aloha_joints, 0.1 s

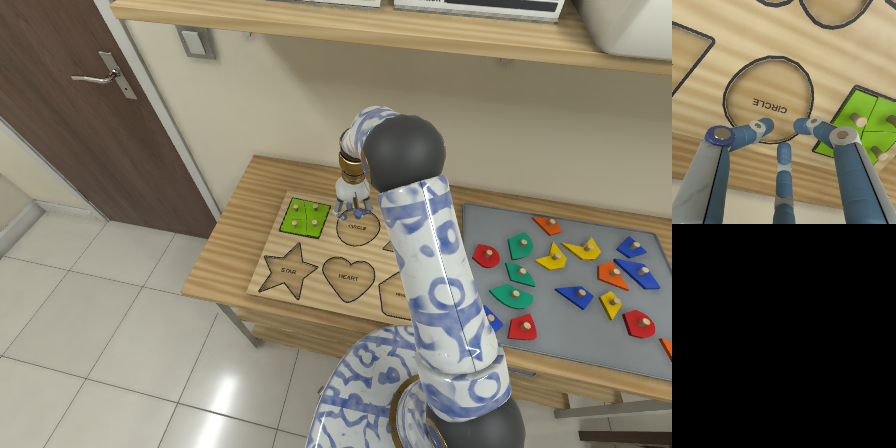R joints -33 47 -11 88 12 46 -60, 536 227 829, 0 1 -100, 22 98 1, 27, tips 0 -22 147, 18 11 147, -19 11 147. Torso joints 514. Base. Camera 11 165 1527, 56 11 -82, 20 -98 0
[-0.576, 0.819, -0.198, 1.534, 0.210, 0.807, -1.054, 0.19, 0.000, -0.022, 0.147, 0.018, 0.011, 0.147, -0.019, 0.011, 0.147, 0.514, 0.000, 0.000, 0.000]

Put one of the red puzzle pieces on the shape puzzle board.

[-0.506, 0.760, -0.240, 1.662, 0.240, 0.756, -0.995, 0.19, 0.000, -0.022, 0.147, 0.018, 0.011, 0.147, -0.019, 0.011, 0.146, 0.514, 0.000, 0.000, 0.000]
